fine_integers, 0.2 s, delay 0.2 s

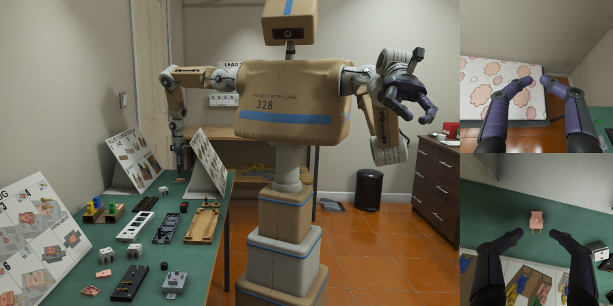R -90 -626 69, 0 0 -100, 79 61 0, 43, tips 0 -30 146, 0 30 146. L 544 447 493, 86 27 -44, 40 -89 22, 11, tips 0 14 146, 0 -14 146. Base. Camera 1310 463 587, -85 -47 -24, -49 87 0
-8987,-62600,6902,-13863,-28162,-31,4332,0,-3002,14555,0,2990,14641,54411,44673,49285,-25356,-7258,-16444,1100,0,1369,14572,0,-1392,14617,0,0,0

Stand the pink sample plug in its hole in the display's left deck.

-8897,-62638,2633,-13854,-28166,-43,4316,0,-3009,14553,0,2950,14634,54434,44630,49277,-25364,-7267,-16444,1113,0,1319,14552,0,-1400,14612,2,1,0
